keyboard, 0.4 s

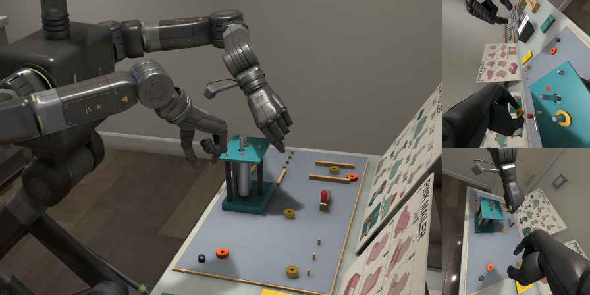R -64 577 1094, 0 100 0, 86 0 51, 14, tips 15 26 124, 15 67 125, 6 43 74, -10 40 66, -22 39 60. L 101 648 1286, 45 89 -1, -6 4 100, 6, tips 15 -32 124, 15 -61 125, 7 -45 63, -10 -42 56, -22 -41 51. Base. Camera 821, -3 45 89, 100 6 0

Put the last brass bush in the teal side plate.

L> a65 r34 w15 q10 x6 ring 0 -2 -1 little 0 -1 0
